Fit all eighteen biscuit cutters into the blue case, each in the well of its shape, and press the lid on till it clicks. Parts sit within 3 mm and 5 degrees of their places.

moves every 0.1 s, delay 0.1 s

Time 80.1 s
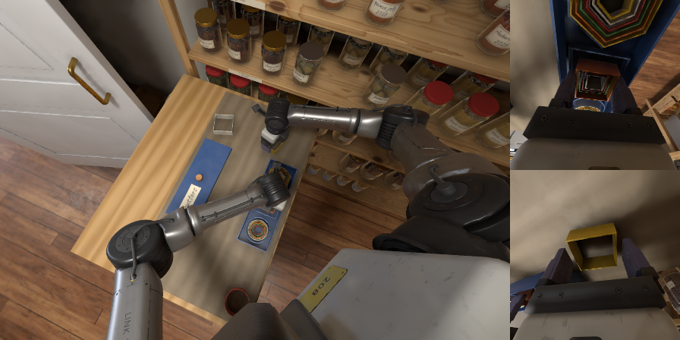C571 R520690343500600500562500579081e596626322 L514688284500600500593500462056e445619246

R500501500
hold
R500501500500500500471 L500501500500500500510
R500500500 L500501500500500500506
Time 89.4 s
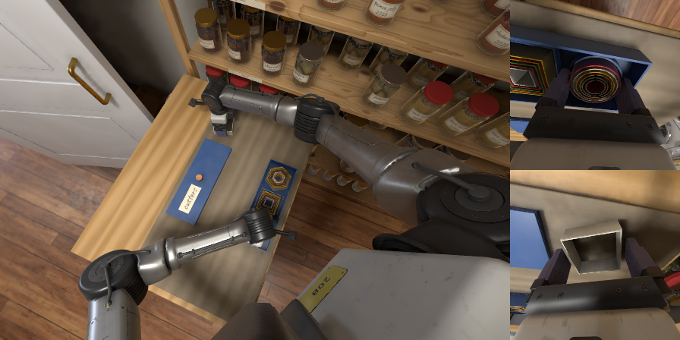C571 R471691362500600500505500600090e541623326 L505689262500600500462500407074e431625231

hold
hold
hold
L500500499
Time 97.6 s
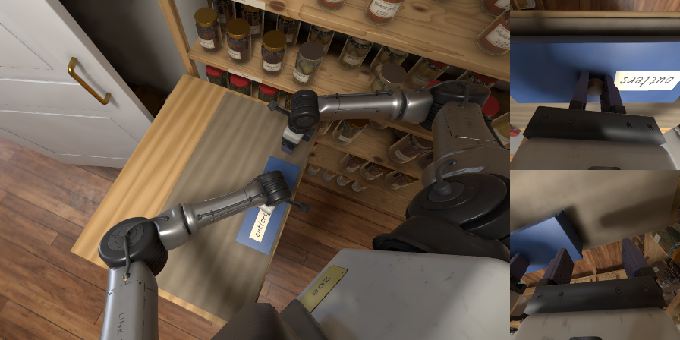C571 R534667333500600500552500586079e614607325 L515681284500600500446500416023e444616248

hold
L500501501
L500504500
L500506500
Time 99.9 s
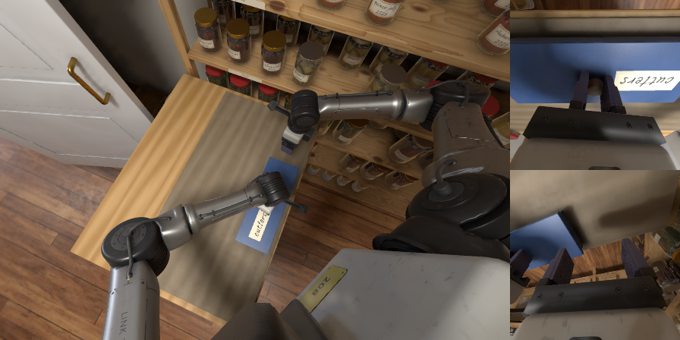C571 R534667333500600500552500586079e614607325 L514684284500600500445500416023e444616247

L501495502
hold
L500496501
L500498500
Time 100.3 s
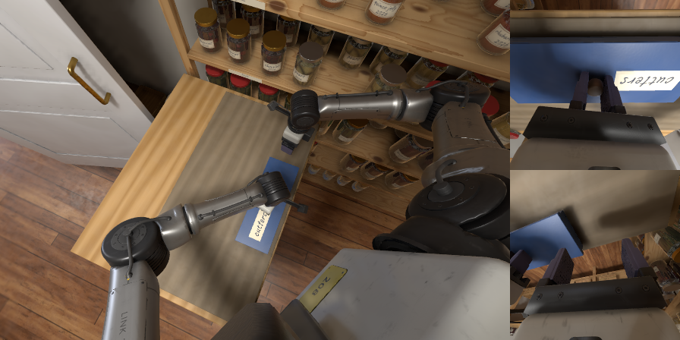C571 R534667333500600500552500586079e614607325 L514684284500600500445500416023e444616248

L500501501500500500513
L500501501
hold
hold
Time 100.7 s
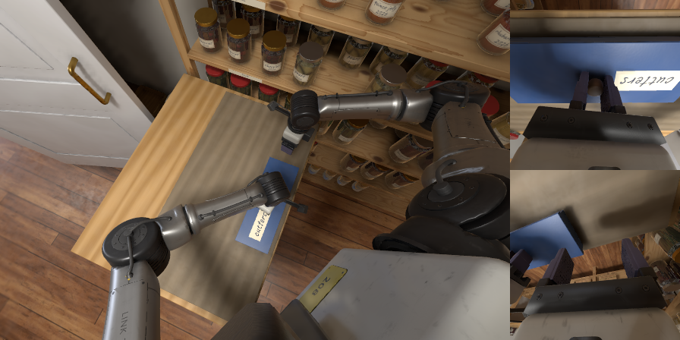C571 R534668333500600500552500586079e614607325 L514684284500600500445500416024e444617248

hold
hold
L500500499
L500490500
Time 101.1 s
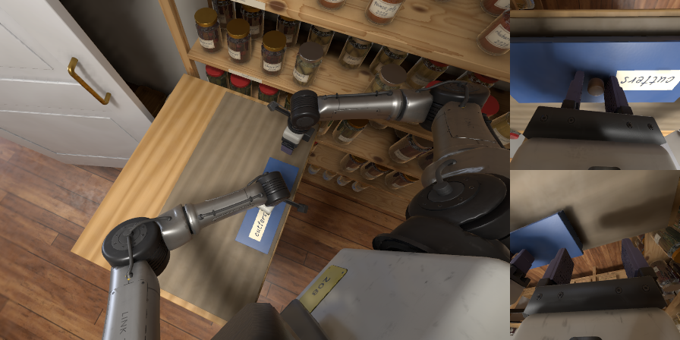C571 R534668333500600500552500586079e614607325 L514684285500600500445500416036e444617248

L500478500500500500534
L496467498
L492462495
L488463492
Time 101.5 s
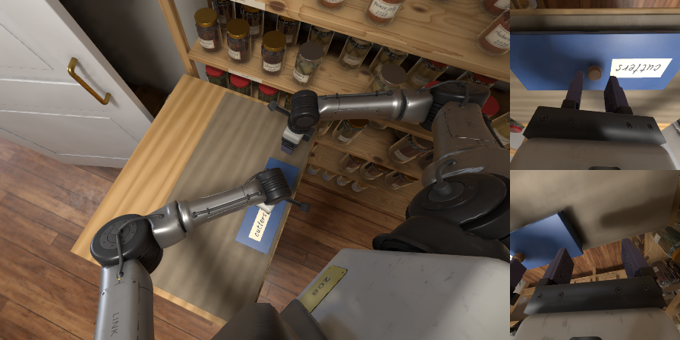C571 R534668333500600500552500586079e614607325 L513674284500600501445501416039e442613249

L486468490
L488476491
L491484493
L495493496
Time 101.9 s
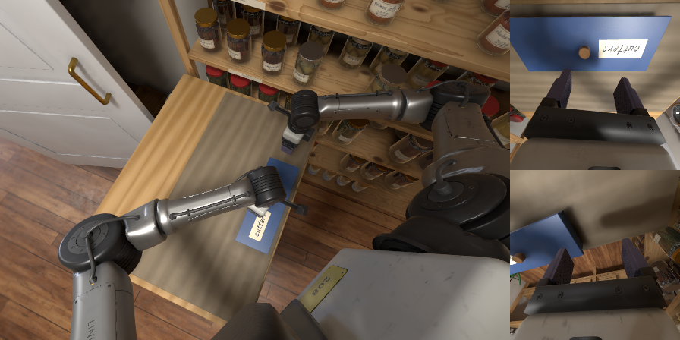C571 R534668333500600500552500586079e614607325 L508661280500600501445501416070e434606248

hold
hold
hold
L500500500
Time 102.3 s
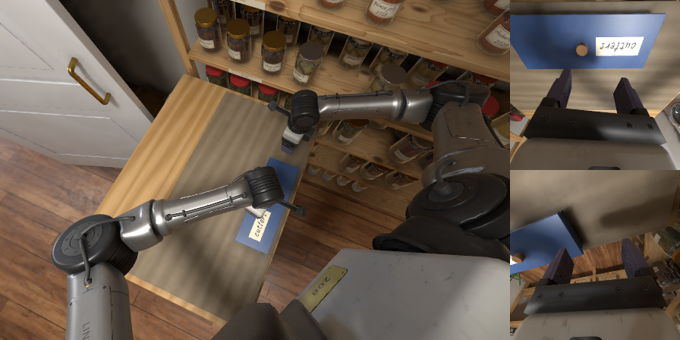C571 R534668333500600500552500586079e614607325 L507660279500600500445500416070e432605248

hold
hold
hold
hold
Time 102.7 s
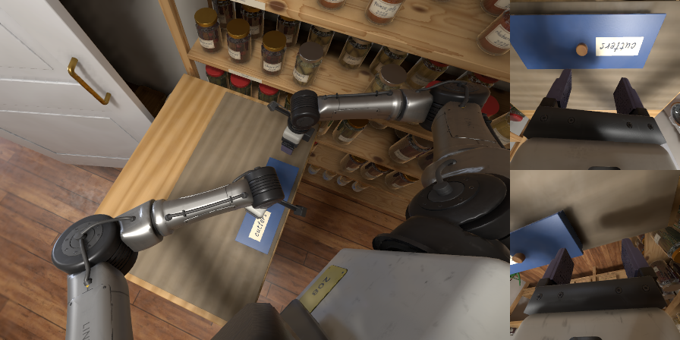C571 R534668333500600500552500586079e614607325 L507660279500600500445500416070e432605248

done
